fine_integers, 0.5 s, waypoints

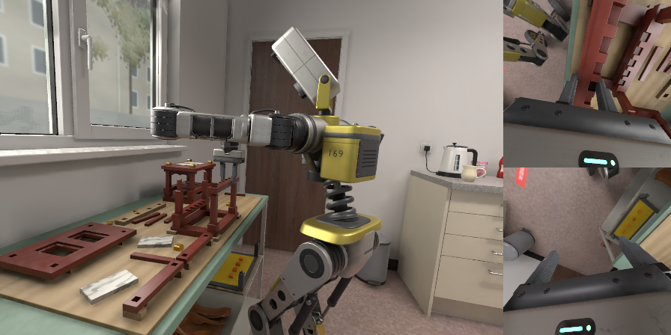R 300 -340 245, 0 0 -100, 20 98 0, 110. L 310 193 183, 0 0 -100, 82 57 0, 34. Base. Camera -426 725 357, 74 -66 -13, -65 -75 5
29970,-34003,24463,-3132,-31246,20,11000,31006,19289,18295,14480,27839,-14,3353,0,0,0

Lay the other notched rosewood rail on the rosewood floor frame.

29964,-34009,24462,-3133,-31247,20,11000,31001,19283,13649,14484,27837,-13,2328,-2,-3,3
